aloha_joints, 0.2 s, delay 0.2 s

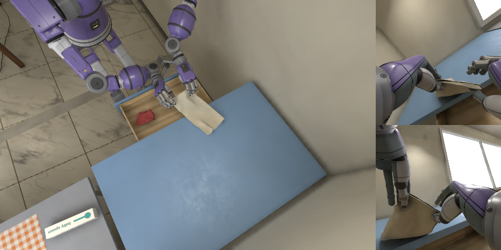R joints 68 4 -85 76 -56 -97 142, 579 31 865, 94 6 -34, 29 -68 67, 27, tips 15 25 124, 21 66 125, 4 68 125, -13 67 122. L joints 119 45 -119 110 0 -47 104, 609 107 903, 46 -12 -88, -85 23 -48, 0, tips 15 -38 126, 22 -52 126, 4 -49 126, -13 -47 122. Torso joints 408. Base. Camera 966 -260 1785, -26 26 -93, 69 72 1
[2.075, 0.779, -2.076, 1.920, -0.005, -0.824, 1.823, 0.00, 0.015, -0.038, 0.126, 0.022, -0.052, 0.126, 0.004, -0.049, 0.126, -0.013, -0.047, 0.122, 1.181, 0.069, -1.491, 1.321, -0.971, -1.695, 2.471, 0.28, 0.015, 0.025, 0.124, 0.021, 0.066, 0.125, 0.004, 0.068, 0.125, -0.013, 0.067, 0.122, 0.408, 0.000, 0.000, 0.000]

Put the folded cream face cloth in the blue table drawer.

[2.075, 0.779, -2.076, 1.920, -0.005, -0.824, 1.823, 0.00, 0.016, -0.052, 0.121, 0.021, -0.044, 0.123, 0.004, -0.044, 0.124, -0.013, -0.047, 0.122, 1.176, 0.046, -1.489, 1.254, -0.974, -1.669, 2.508, 0.20, 0.015, 0.030, 0.124, 0.021, 0.063, 0.125, 0.004, 0.065, 0.125, -0.013, 0.062, 0.122, 0.408, 0.000, 0.000, 0.000]
